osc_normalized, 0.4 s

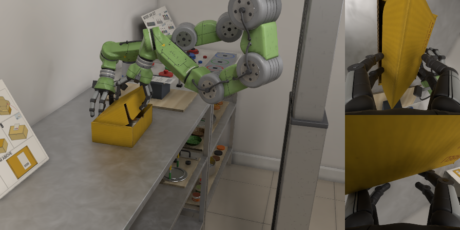R 643 -22 47, 0 50 -87, 0 87 50, 60, tips 18 -38 146, 18 38 146, -18 38 147, -18 -38 147. L 514 -2 134, 34 -1 -94, 93 11 34, 81, tips 18 49 147, 18 -49 147, -18 -51 146, -18 49 147. Base. Camera 30 1438 720, 20 -90 -39, -97 -23 3

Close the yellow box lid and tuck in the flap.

[0.000, 0.000, 0.000, 0.000, 0.000, 0.000, 0.02, 0.006, -0.003, 0.006, 0.000, 0.000, 0.000, 0.000, 0.000, 0.000, 0.000, 0.000, 0.000, 0.035, -0.011, -0.038, 0.022, 0.342, -0.047, -0.29, 0.000, 0.000, 0.000, 0.000, 0.000, 0.000, 0.000, 0.009, -0.001, 0.000, 0.000, 0.000, 0.000, 0.000, 0.000]
